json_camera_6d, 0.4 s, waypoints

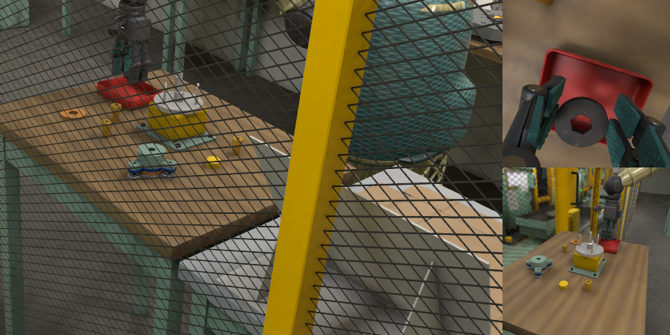R -301 -237 1784, -11 88 45, -72 -39 58, 56. Camera 726, 12 -88 -46
{"arm": {"position": [-0.301, -0.237, 1.784], "rotation": [-0.685, 0.262, -0.680, -0.720, -0.388, 0.576], "gripper": 0.056}}

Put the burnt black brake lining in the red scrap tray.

{"arm": {"position": [-0.303, -0.230, 1.790], "rotation": [-0.687, 0.261, -0.678, -0.717, -0.392, 0.576], "gripper": 0.045}}
